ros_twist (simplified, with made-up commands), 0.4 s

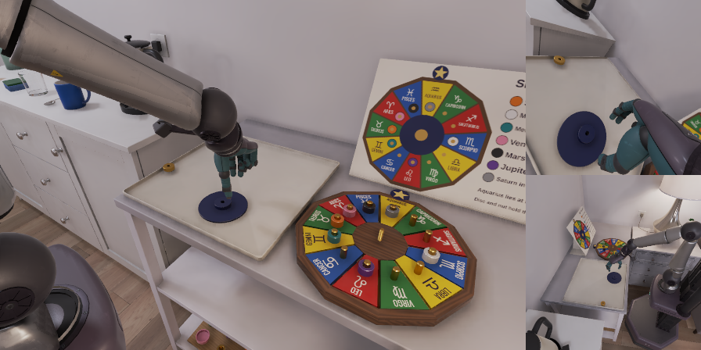R 461 37 81, 2 1 -100, 79 61 2, 64, tips 15 8 124, 24 86 126, 7 86 126, -10 40 66, -21 39 59. Base. Camera 133 -420 462, 56 62 -55, 73 -69 -3

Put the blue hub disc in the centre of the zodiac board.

twist: {linear: {x: -0.018, y: 0.025, z: -0.037}, angular: {x: 0.00, y: 0.00, z: 0.00}}
gripper: {position: 0.064}
thumb: {thumb_x: 0.000, thumb_y: 0.000, thumb_z: 0.000}
index: {index_x: 0.000, index_y: 0.000, index_z: 0.000}
middle: {middle_x: 0.000, middle_y: 0.000, middle_z: 0.000}
ring: {ring_x: 0.000, ring_y: 0.000, ring_z: 0.000}
little: {little_x: 0.000, little_y: 0.000, little_z: 0.000}
cmd_vel: {linear: {x: 0.000, y: 0.000}, angular: {z: 0.000}}
